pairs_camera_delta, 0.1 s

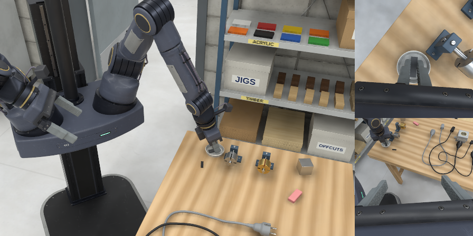R -269 16 977, 73 51 45, 11 56 -82, 110. L 137 105 1342, 30 70 64, 29 58 -77, 13. Camera 904, 0 -80 -60

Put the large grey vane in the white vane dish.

R: position x=+0 y=+0 z=+0 | L: position x=+0 y=+0 z=+0 rotation rx=+0.0 ry=+0.3 rz=+0.3 grip=+15
